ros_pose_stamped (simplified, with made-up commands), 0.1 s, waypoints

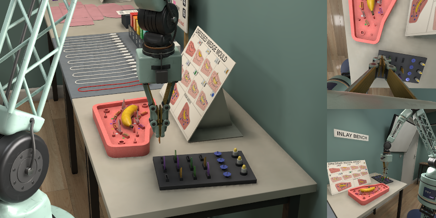R 422 -434 921, 1 -1 -100, -12 -99 1, 1. Base. Camera -959 -50 1653, 87 -25 -42, -28 -96 0
pose: {position: {x: 0.4221, y: -0.4341, z: 0.9205}, orientation: {x: 0.998, y: -0.059, z: 0.005, w: 0.004}}
gripper: {position: 0.0009}
base: {forward: 0.0000, left: 0.0000, turn_left: 0.000}

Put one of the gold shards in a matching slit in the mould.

pose: {position: {x: 0.5032, y: -0.4053, z: 0.9505}, orientation: {x: 1.000, y: -0.023, z: 0.002, w: -0.001}}
gripper: {position: 0.0000}
base: {forward: -0.0004, left: 0.0000, turn_left: 0.000}
